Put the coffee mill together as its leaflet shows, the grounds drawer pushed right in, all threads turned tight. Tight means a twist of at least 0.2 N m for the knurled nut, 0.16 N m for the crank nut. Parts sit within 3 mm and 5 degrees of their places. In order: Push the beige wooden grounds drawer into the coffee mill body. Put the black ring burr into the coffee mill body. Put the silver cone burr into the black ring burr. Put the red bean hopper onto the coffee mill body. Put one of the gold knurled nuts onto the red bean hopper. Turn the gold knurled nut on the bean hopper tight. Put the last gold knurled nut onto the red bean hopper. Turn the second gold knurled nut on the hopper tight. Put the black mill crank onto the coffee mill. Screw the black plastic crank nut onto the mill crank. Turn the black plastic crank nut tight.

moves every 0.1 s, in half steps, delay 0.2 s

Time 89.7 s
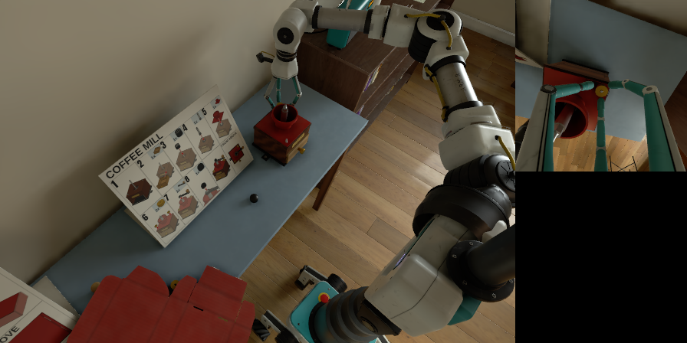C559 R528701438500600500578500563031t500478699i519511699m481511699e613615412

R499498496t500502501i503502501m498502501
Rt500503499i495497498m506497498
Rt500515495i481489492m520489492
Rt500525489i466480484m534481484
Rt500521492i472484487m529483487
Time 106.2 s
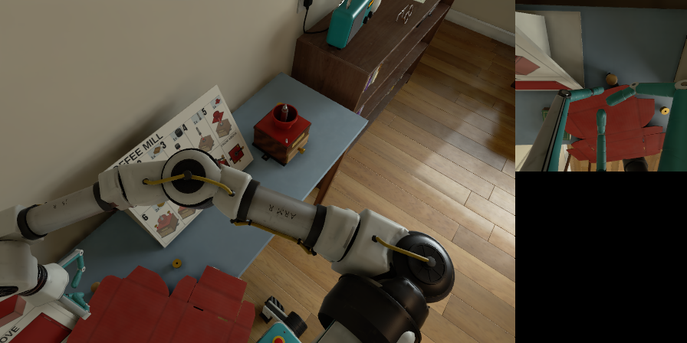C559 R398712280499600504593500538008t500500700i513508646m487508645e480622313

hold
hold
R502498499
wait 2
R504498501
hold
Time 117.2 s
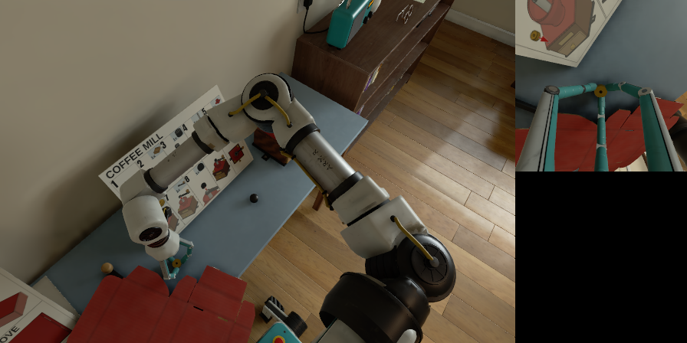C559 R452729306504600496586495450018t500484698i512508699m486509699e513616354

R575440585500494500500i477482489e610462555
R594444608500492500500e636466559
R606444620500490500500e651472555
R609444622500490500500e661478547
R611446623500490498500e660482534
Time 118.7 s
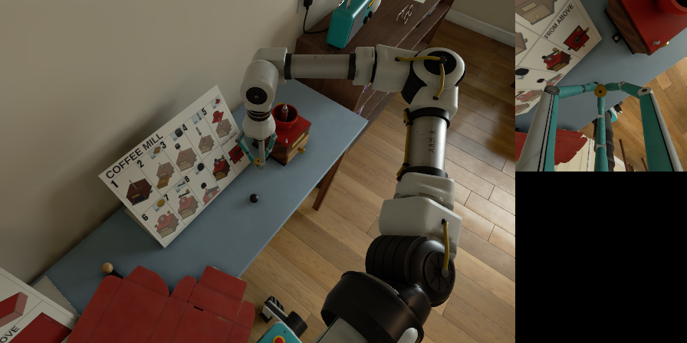C559 R511694376502600497594497467018t500483698i512508699m486508699e595609368

R584464593502492499500
R564490572
R542524548502496499500
R524550527
R512560509
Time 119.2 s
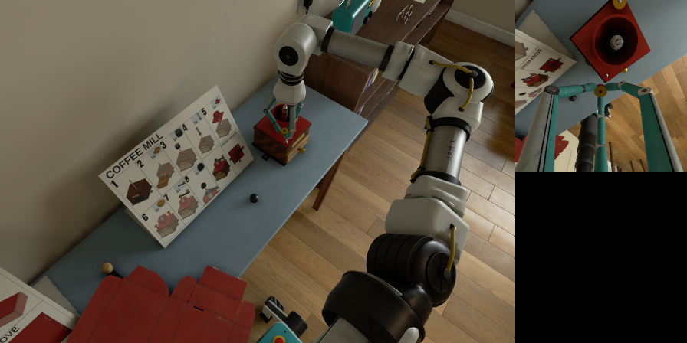C559 R530687397503600498596497472018t500483698i512508699m486508699e609614363

R504552501
Ri477482488
R499512496
hold
hold
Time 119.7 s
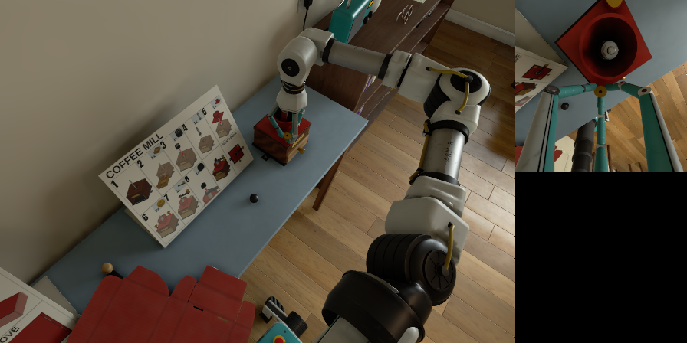C559 R532698400503600498596496473018t500483699i512507699m486508699e611618363

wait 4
R499494498
hold
hold
hold
R503498497500498500500
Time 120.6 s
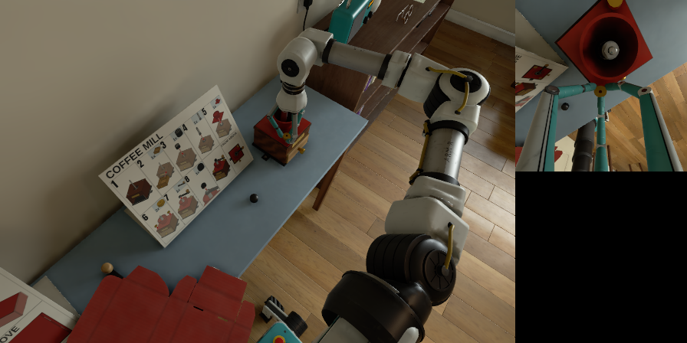C559 R532698400503600498596497473018t500483699i512507699m486508699e611618363

R503500495501498502500
R503504495
R503504497
R500504498
R500502500
hold
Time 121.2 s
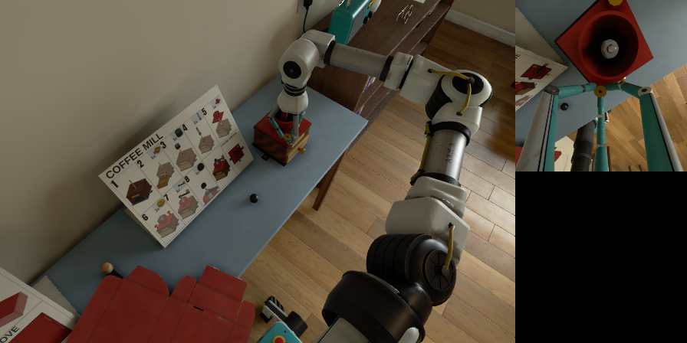C559 R533699400502600499596498474018t500483699i512507699m486508699e612618363

R499498498
R497498495t500519493i478482489m523485490
R498498493
R501498494
hold
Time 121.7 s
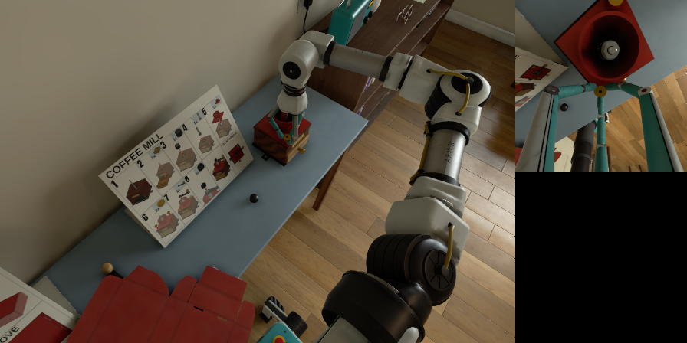C559 R532699400502600499596498474018t500483698i513507699m486508699e612618363

R503498497
R500500498m521485490
hold
R499502498
hold
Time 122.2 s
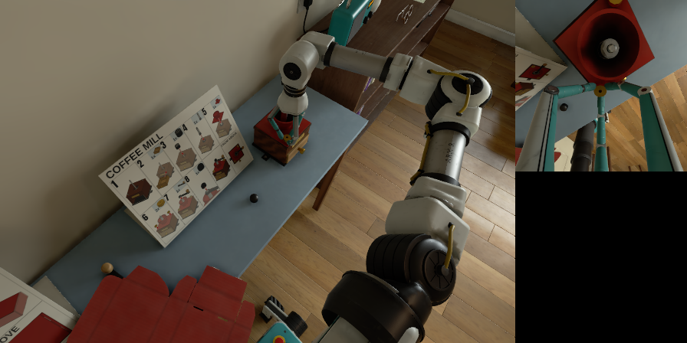C559 R533700400502600499596498474018t500482699i513506699m487507698e612619363

hold
hold
R501500496500504500500
R501504496500508500500
R500506498500516500500
R499506498500526500500e496496501
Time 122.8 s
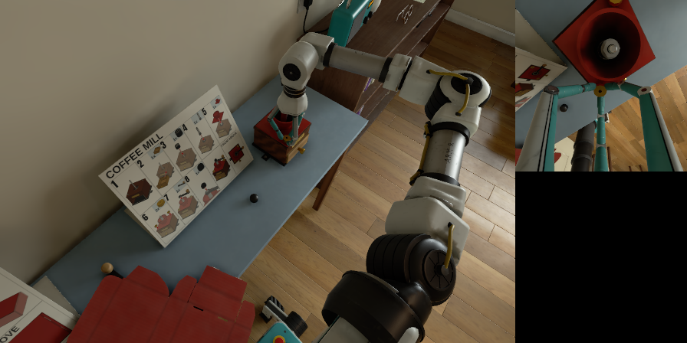C559 R533700400502600499596498473018t500482699i513506699m487507698e612619363

R499502498500536500500
R499500496500540500500
R499500496500530500500i477483489m520483490
hold
hold
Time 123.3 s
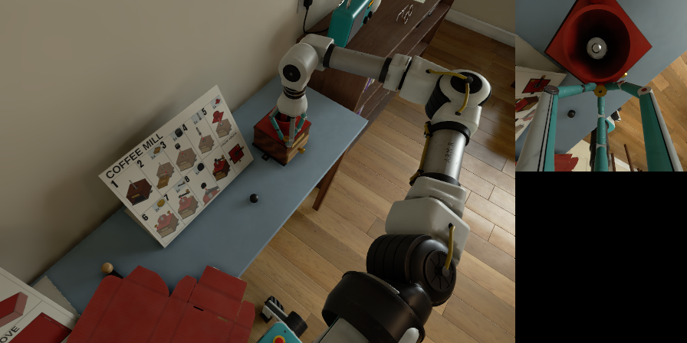C559 R533701400502600498588498453018t500483698i513506699m487508698e612618363

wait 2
Rt500510497i488491495m511492496
R500500498t500499500i499500500m501501500
Ri501500500m500502500
Rt500498500i501501500m499501500
Rt500498500i502500500m499501500
Rt500498500i502501500m498501500
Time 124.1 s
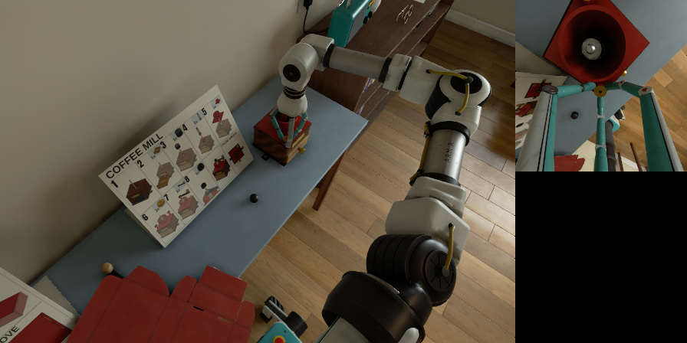C559 R533702400502600498586498449023t500480699i515507699m484508699e612618363

R499498496t500498500i502501500
Rt500499500i502501500m498501500
Ri504503500m498502500
Ri503503500m498502500
R501496496500498500500t500499500
R501496496502494500500
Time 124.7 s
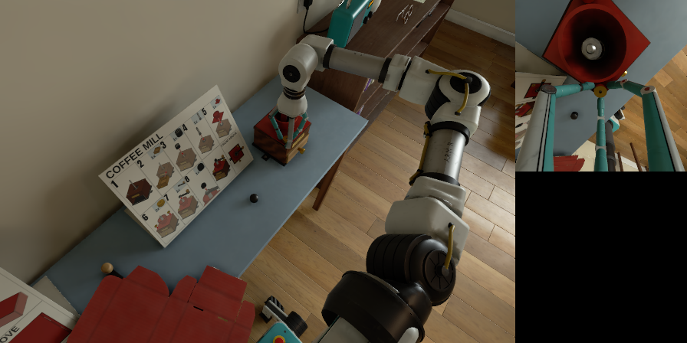C559 R533702400502600498586497449030t500478699i519510699m481510699e612618363

R499494496501488502500t500499501
R499494496503480503500
R501494480503480505500
R504496450
R520496452501480502500
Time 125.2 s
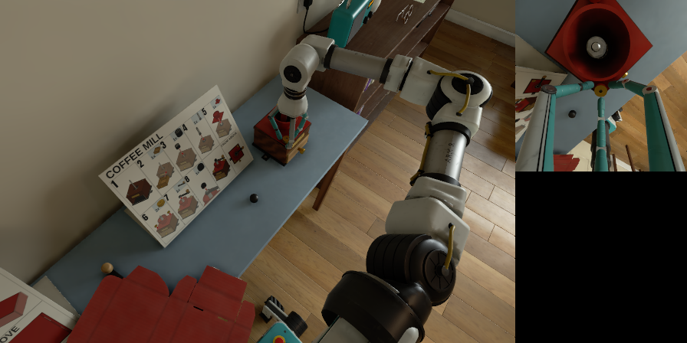C559 R532701399501600499590499456033t500477700i520511699m480511699e612619363

R546496489500458500500
R545498542500456500500
R517498579498478500500m499500500
R474500586502522499500e441472528
R437504562500564498500t500513497e420468538
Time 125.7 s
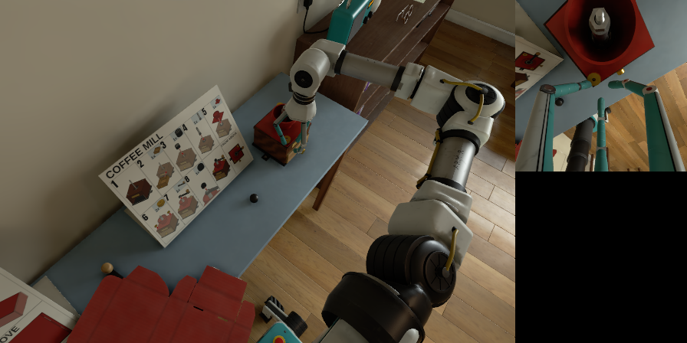C559 R537701395499600499598501479037t500470701i520511699m480511699e619622359

R422500499502576499500e431472530
R432494444502566500500t500501500m501494500e466486514
R467494419502528500500t500498500m498483500e509500496
R523496417502482500500m502489499e556516475
R569494445500444500500m501498500
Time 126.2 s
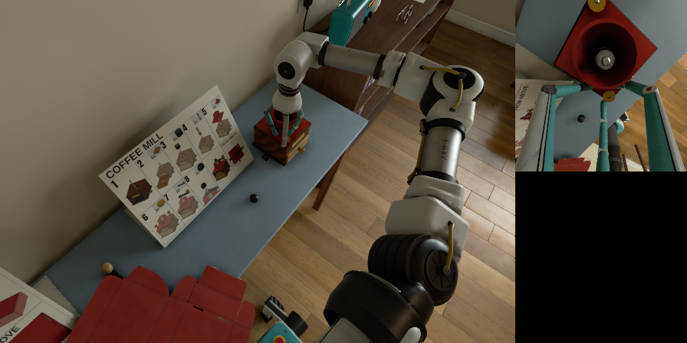C559 R527702401500600500583500444035t500478699i522511700m478514700e608617365

R589496490498424500500i485509499m500501500
R564496539498438501500t500500501i482505498
R521500580498474500500i497501500
R474502586500522498500i501500500
R437504560500564498500t500512498
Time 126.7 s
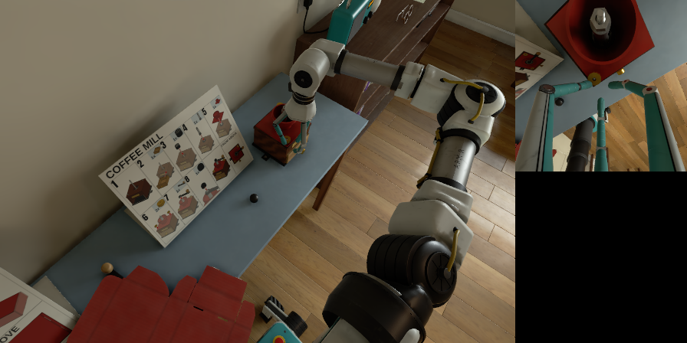C559 R537701395499600499598501479037t500470701i518512699m480512699e619621360

R422500499502576500500t500505499e433472528
R432494444504566501500t500501499
R469494418502528500500t500499500m498482500
R523496417500482500500m502488499
R569496447500444500500i493502500m501498500
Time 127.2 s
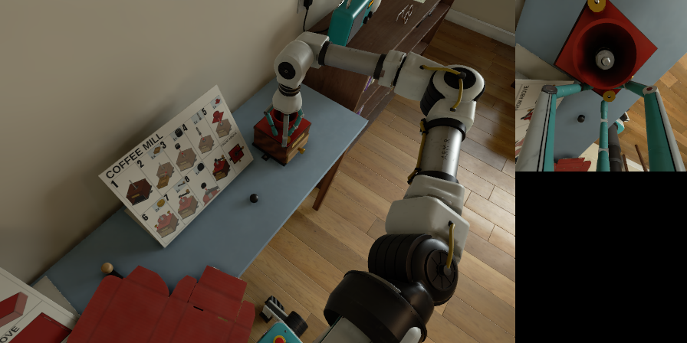C559 R526701399500600500582500443037t500478699i527509700m479513700e608616365

R589498490498424500500t500499500i485506499m500501500
R564496541500438502500i484501498
R519498579498474500500i496501499
R474500586502522499500i500502500e444474527
R437504560500564498500t500513498
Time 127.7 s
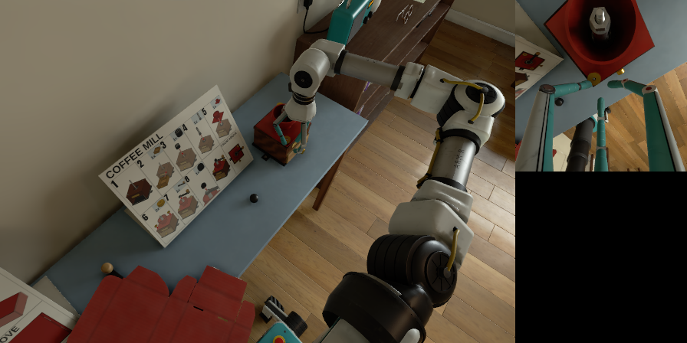C559 R537701395499600499598501479037t500470701i519510699m480511700e619621360

R424500499500576500500
R432494444502566500500t500501500
R467494417502528500500m497483499
R522496415502482500500t500498500m501487498e557532477
R569496445500444500500t500499500m500498500e581544465
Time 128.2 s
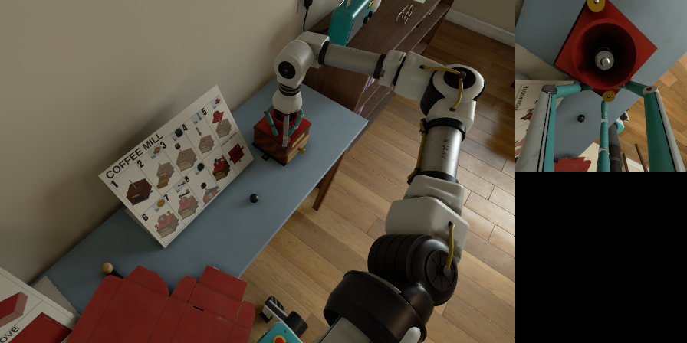C559 R527702401500600499583500444035t500478699i522511699m479515700e608617365

R591498490498424500500i485506499m500501501e578540462
R566496541500438500500i483501498
R519498579500474500500i497501500
R472500586500522498500i500502500
R437504560500564498500t500513498
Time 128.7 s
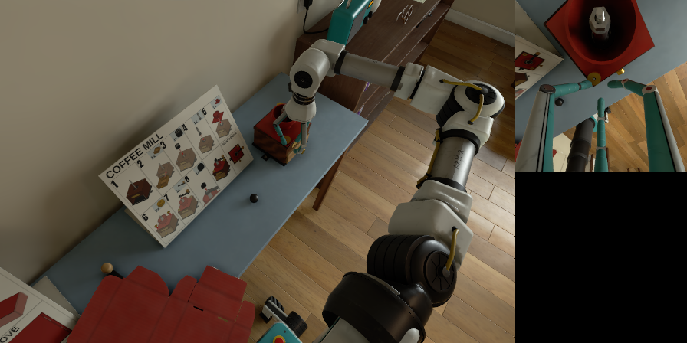C559 R537701395499600499598501479037t500470701i519510699m479512700e619622360

R422500499500576500500
R432494444502564500500t500501500m501494499
R469494418501528502500m498482499
R523496415502482500500t500498500m502488498
R569496445500444500500m501498500
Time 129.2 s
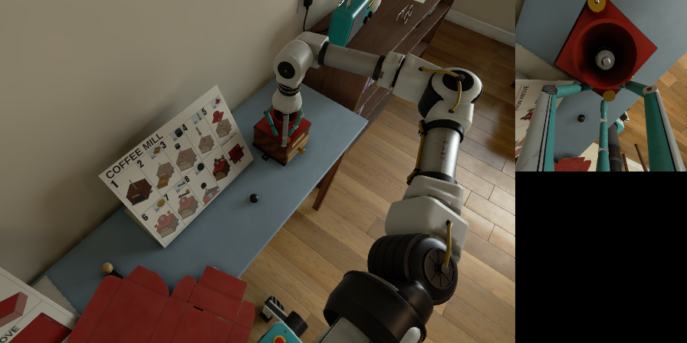C559 R527701401500600499583500444035t500478699i522511700m479515700e608619365

R589498490498424500500i486506499m500501500
R564496541500438500500i484501498e536512478
R521498580500474500500i496501500
R474500586500520498500i499502500
R438504559500564498500t500513498
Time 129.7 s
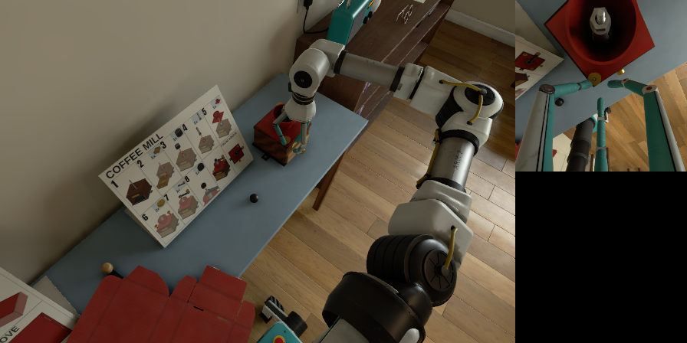C559 R537701396499600499598501479037t500469701i519510699m480511699e619623360

R422500497500576500500t500505499i502500500
R432494444502566500500t500501500m501494500
R469494418501528502500m498482500
R523496417502482500500t500498500m502489499
R552496449500458500500m501499500e566516469
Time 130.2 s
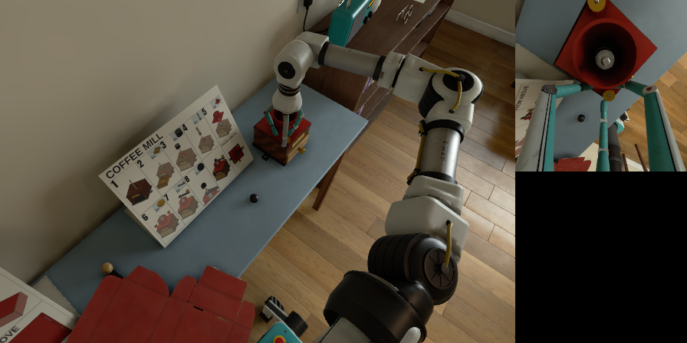C559 R527701401500600499583500444035t500478699i522511699m479514700e608619365

R543498501498466500500t500499500i486506499m500501500
R514496533i483502498
R499498537i495502500
R498498518500498500500i498502500
Ri501502500
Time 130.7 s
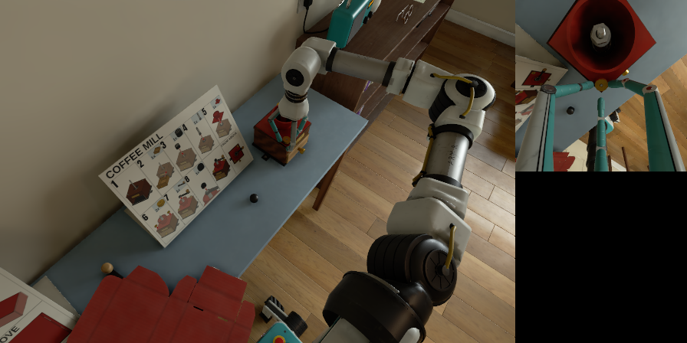C559 R532701399500600499591500459032t500476699i519510699m480511699e613620362

hold
hold
hold
R501498496
hold
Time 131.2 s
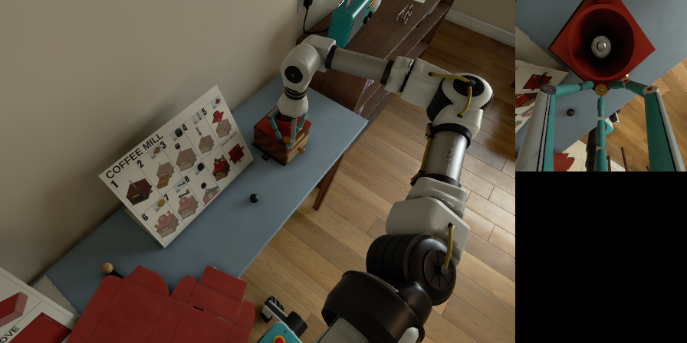C559 R532701399500600500592500460034t500476699i520512699m480511699e613620362

R501500496
hold
R501498496
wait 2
R531496491500474500500
R554496491500452500500
R543498519500462500500
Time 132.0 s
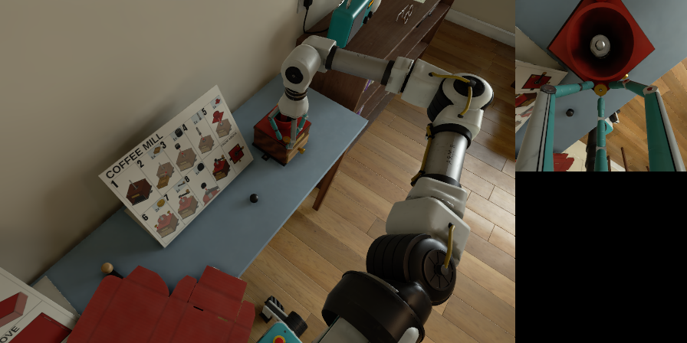C559 R532702399500600500592500460034t500476699i520512699m480511699e613620362

R504498549500496500500t500508499
R455500548500542498500t500516497
R421500519500572498500t500512498e421472536
R422496466500570498500t500502499e442476525
R446494429502550500500m499494500e486486505
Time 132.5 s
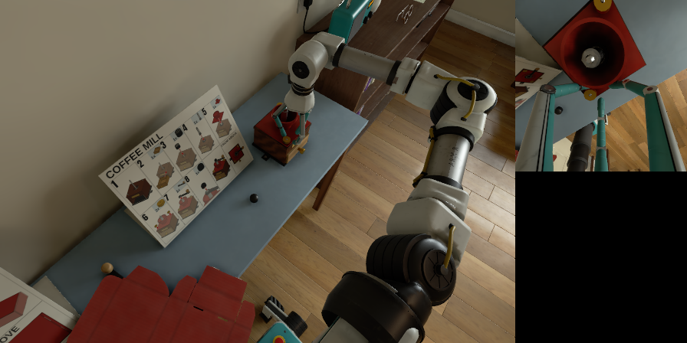C559 R536702405499600499596500471033t500477699i520512699m480511699e614621362

R494494416501504502500t500497501m500485500
R551498428500462502500t500497501m500495500
R582498469498432501500i485505499m498496500
R582498517498426501500i479506499m498498500
R541498566500454500500i494500500
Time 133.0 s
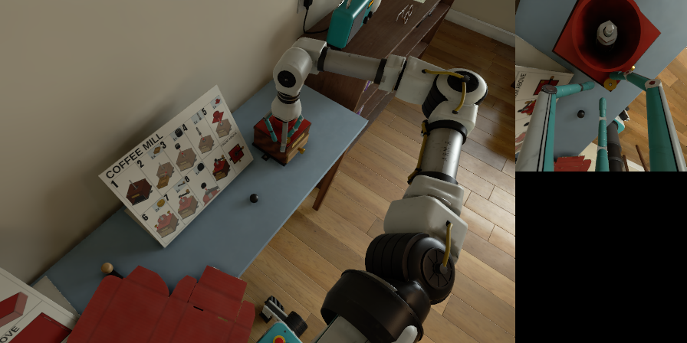C559 R529701395500600501587500450042t500478699i537506700m481513700e612619363

R497500586500496498500i500499500
R453502579503546497500t500507499i503500500e427472535
R427502529500574498500t500510498e421468536
R426496467502572500500t500502500
R446492429504552501500m500493499
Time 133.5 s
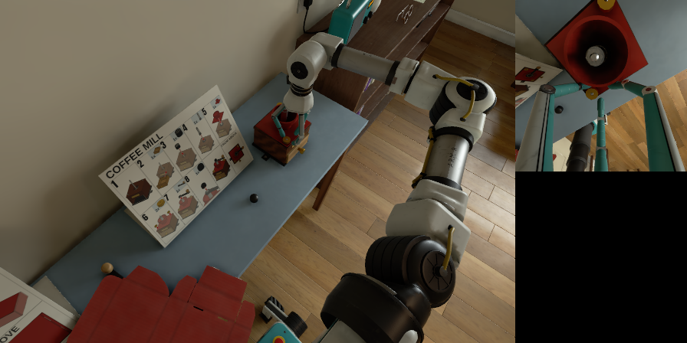C559 R535702404500600499596500471034t500475700i519511699m479511700e614621362

R492494416501504502500t500498500m499482499
R550496426500458500500t500499500
R582496469498422501500i487499498m500498500
R580496516498410500500i482499498m500501500
R541498566500434500500i495500499
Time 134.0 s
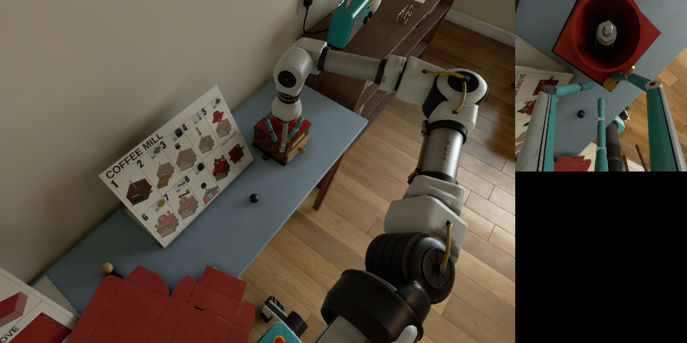C559 R529702395500600501587500450042t500477699i536509701m480511699e613619363

R495500585500474500500i499503500e460482519
R453502581502526499500e432472534
R429504544500560498500t500511498e421468536
R429500472502564499500t500503499
R447492425504546501500t500500499m501493500
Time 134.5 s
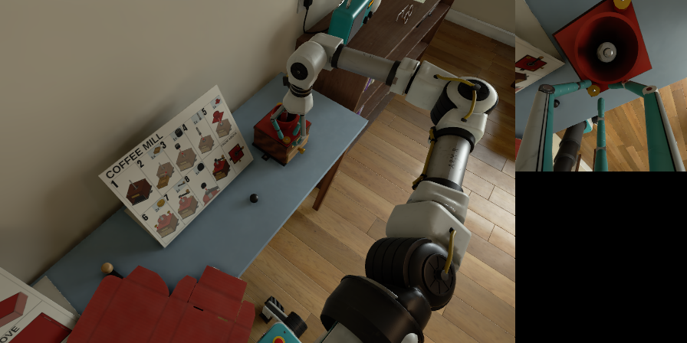C559 R535701404500600499599500485034t500475700i520511699m480512699e614620362

R490492409501506502500t500499500i500496500m494482500
R540492423502470500500m495485500
R579496466500446500500i489500499m499497500
R585498515498446500500i482504498m500501500
R546496563498476500500i487502498m501502500
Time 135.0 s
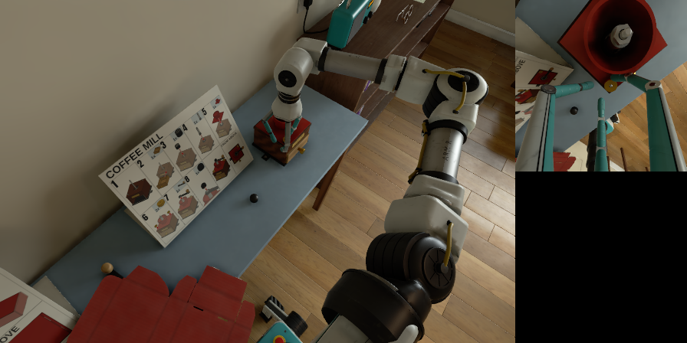C559 R529702395500600500594500465043t500477699i537504700m479511699e612619363

R497500586498518500500i498501500
R448500582502566499500e430470534
R423502569507598498500t500503499i502500500
R428506482500588498500i502500500
R450496428504558501500m506490499
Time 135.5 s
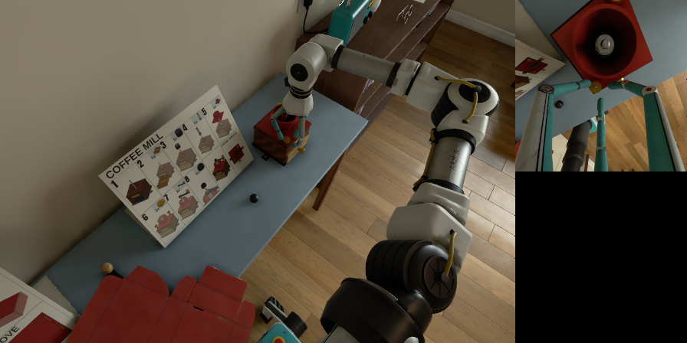C559 R534700402500600499597500474034t500474700i519511699m480511699e614620362

R496494410503502503500t500499500m506484498
R549494422502452500500m502496499
R581494465500416500500i488506499m499498500
R585496513500406500500i481515500
R546496563500432500500i489505499e512504493
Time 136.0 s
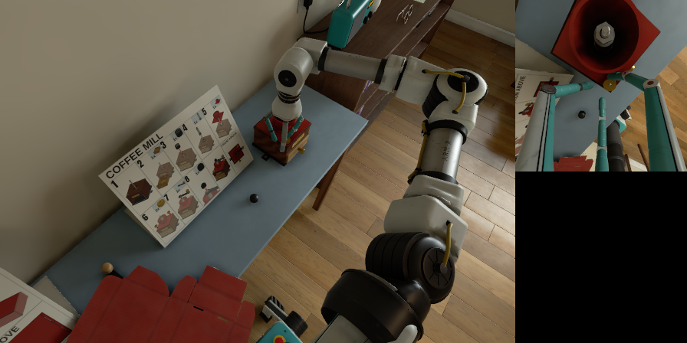C559 R529702396500600500586501449041t500476699i536498699m482513699e612619363

R497500586500472500500i499500500e462482519
R449500578500524498500t500509499
R425504535500560498500t500514498i502499500
R425498469500566498500t500503500
R445494424504548501500i501498500m500493500
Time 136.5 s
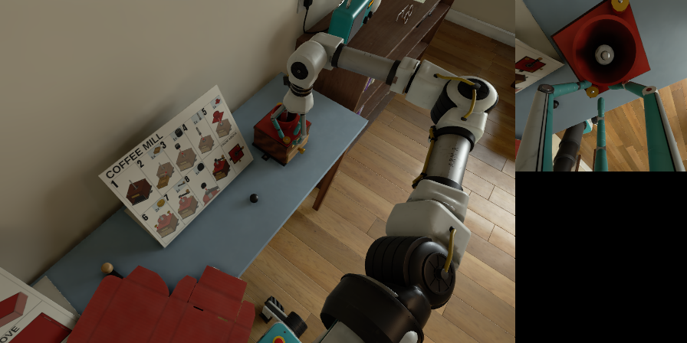C559 R535701404499600499599500485034t500475699i519512699m480511699e614620362

R490494409501506502500t500498500i500496500m493482501
R539492421501468502500m491481500
R579494466500444500500t500499500i489500498m499497499
R587496516498444500500i481503498m500501500
R548496564500476500500i486502498e510502492
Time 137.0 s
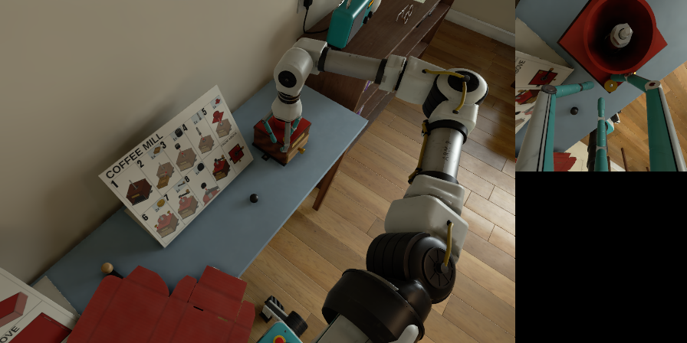C559 R529702395500600501593501465043t500477699i538504701m480510700e612619363

R497500586498518500500i498501500
R448502582502566499500
R420502571507598498500t500501500i503501501
R431508497500592500500t500504499
R452500438504560501500t500501500m505490499
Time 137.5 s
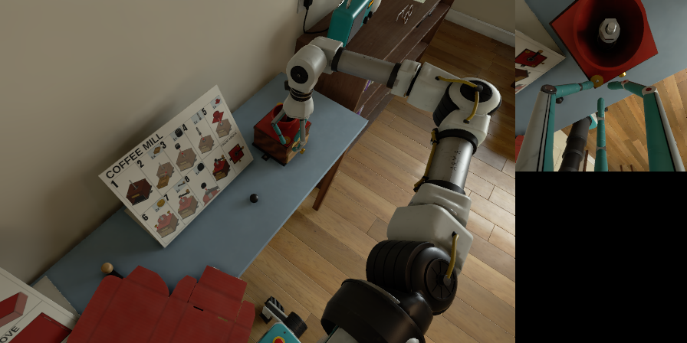C559 R534700400500600500597500475034t500474700i518511699m480511700e614620362

R500494442504504501500m507491498
R539492475502458500500t500499500m502498499
R546494499500452500500i493503499m500499500
Ri493504499m499501500
Ri497501499
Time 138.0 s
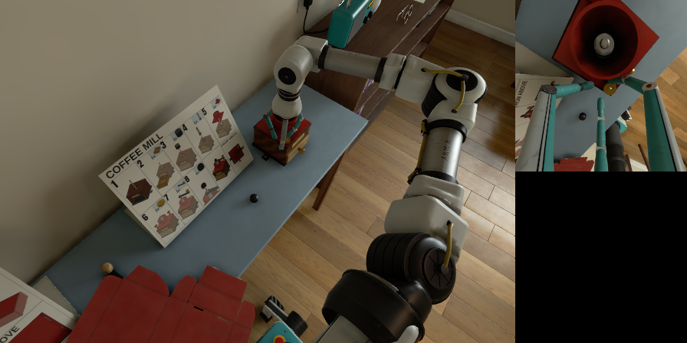C559 R529702399500600500585500448035t500477699i527506700m480511699e611618364

R500498498i499501500
hold
hold
R500498498500474500500t500502499i497498499m503499499
R500498498500452500500t500508498i490494497m510495497e498494500
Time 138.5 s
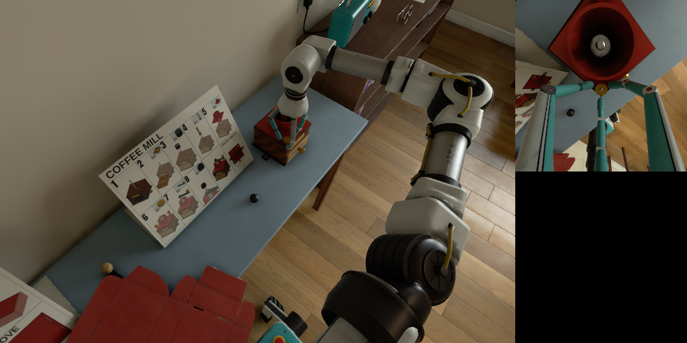C559 R532701399500600500591500459034t500476699i520512699m479511699e613620362

R500500498500454500500t500504500i496498500m504498500
Rt500502501i498499501m502499501
Rt500499500i500499500
Rt500510497i486491495m513493496
Rt500514495i482489492m518490493
